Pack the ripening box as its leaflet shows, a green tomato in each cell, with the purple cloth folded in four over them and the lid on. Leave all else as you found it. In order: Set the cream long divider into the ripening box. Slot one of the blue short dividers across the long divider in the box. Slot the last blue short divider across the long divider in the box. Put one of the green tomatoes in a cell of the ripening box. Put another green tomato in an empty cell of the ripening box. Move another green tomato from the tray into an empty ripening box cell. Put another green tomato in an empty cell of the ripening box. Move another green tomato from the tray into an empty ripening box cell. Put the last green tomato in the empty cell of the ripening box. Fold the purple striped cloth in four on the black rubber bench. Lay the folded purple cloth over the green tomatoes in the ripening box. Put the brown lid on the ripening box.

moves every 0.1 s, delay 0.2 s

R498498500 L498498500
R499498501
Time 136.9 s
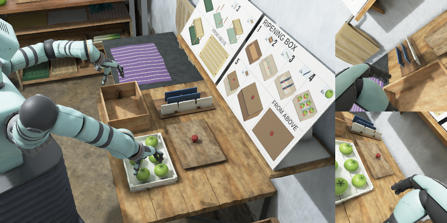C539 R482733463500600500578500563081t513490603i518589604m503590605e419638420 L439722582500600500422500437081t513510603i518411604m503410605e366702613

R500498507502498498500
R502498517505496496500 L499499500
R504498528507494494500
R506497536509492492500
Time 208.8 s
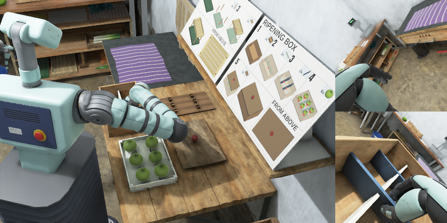C539 R454772586496600500459498591001t515534603i518548603m504546601e508730504 L316721617501600500484500401081t512508604i518413605m503413606e253689549

hold
hold
R500498499t501510496i500494498m500497498
R500497499t500503499i500498500m500499500
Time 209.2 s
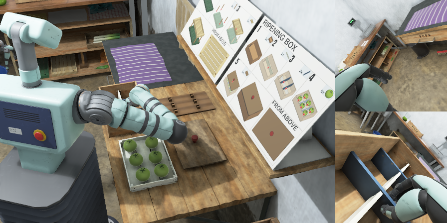C539 R454774586496600500459498591001t515534603i518548603m504546601e507730504 L316721617501600500484500401081t512508604i518413605m503413606e253689549

Rt500499500i500501500m500501500
Rt500499500i500501500m500501500
Rt500499500i500502500m500502500
Rt500498500i500502500m500503500
Rt499493500i500505500m500505501
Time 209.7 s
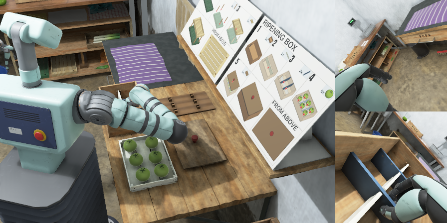C539 R454773586496600500459498591004t515532603i518550604m503548602e507730504 L316721617501600500484500401081t512508604i518413605m503413606e253689549

Rt499491501i500507501m500506502
Rt498492501i500505501m500506502
R500497499t499494501i500504501m500505502
R500489499t499491501i500508501m500509502
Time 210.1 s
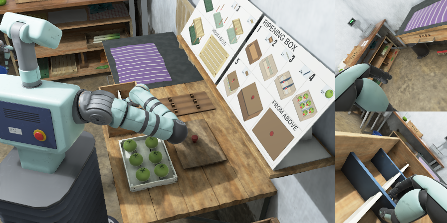C539 R454773586496600500459498591017t514525604i518555604m503553603e507730504 L316721617501600500484500401081t512508604i518413605m503413606e253689549

R500479499t499487500i500513500m500514501
R500468499t499483500i500517500m500517500
R501459500t500486500m500513500
R502455503500497500500
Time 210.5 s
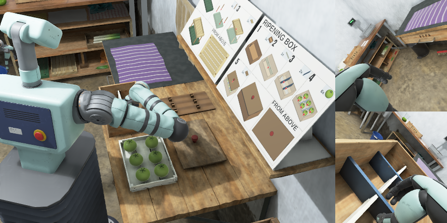C539 R454767586496600500459498591039t513514605i518566605m503565605e510725506 L316721617501600500484500401081t512508604i518413605m503413606e253689549

R504456507500493499500
R507465511500489498500e503482515
R508475514500486498500
R507485512501488498500
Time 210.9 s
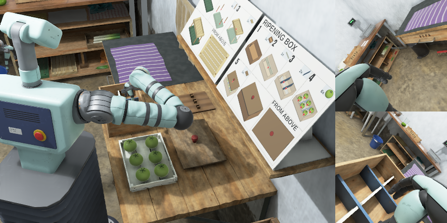C539 R456749589497600500452499588060t513503605i518575605m503575605e513714511 L316721617501600500484500401081t512508604i518413605m503413606e253689549

R505492508501492499500
R502496503
hold
hold
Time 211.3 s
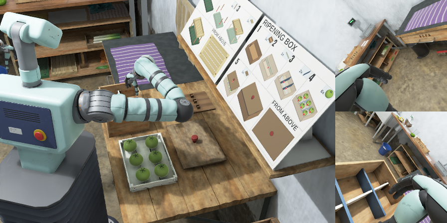C539 R459743594499600500439499579060t513503605i518575605m503575605e513712515 L316721617501600500484500401081t512508604i518413605m503413606e253689549

B500501498
B501504492
B502508484
R499498500 B503513476
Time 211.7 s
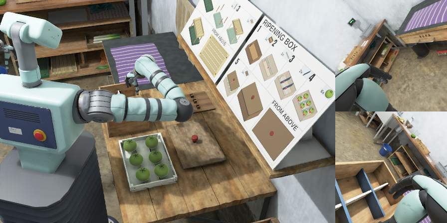C539 R459743593499600500440499580060t513503605i518575605m503575605e512712514 L317721617501600500484500401081t512508604i518413605m503413606e253689551

B505517467
B506520459
B507524452
B508528446
